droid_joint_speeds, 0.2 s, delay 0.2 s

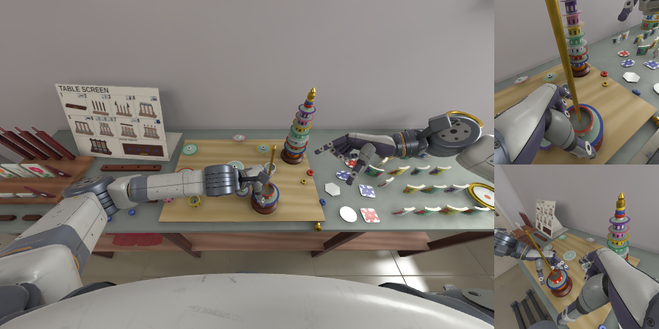R joints 26 87 -30 118 134 -50 -1, 405 -237 241, -35 66 -66, 89 46 -1, 72, tips 15 -12 123, 15 105 124, 7 44 75, -10 40 67, -21 39 60. L joints 53 31 -79 126 29 -67 87, 408 -63 102, -13 -46 -88, -96 27 1, 69, tips 15 9 124, 15 -105 124, 6 -44 72, -10 -41 64, -21 -39 58. Torso joints 676. Base. Head 0 52. Camera 125 0 600, 62 0 -79, 0 -100 0

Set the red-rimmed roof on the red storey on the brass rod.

[0.00, 0.00, 0.00, 0.00, -0.01, 0.00, 0.01, 0.25, 0.000, 0.000, 0.000, 0.000, 0.000, 0.000, 0.000, 0.000, 0.000, 0.000, 0.000, 0.000, 0.000, 0.000, 0.000, 0.03, 0.17, 0.05, 0.06, 0.12, 0.07, -0.07, 0.44, -0.001, -0.061, 0.004, -0.006, 0.082, -0.003, 0.000, 0.000, 0.000, 0.000, 0.000, 0.000, 0.000, 0.000, 0.000, 0.000, 0.000, 0.000, 0.00, 0.00, 0.00]
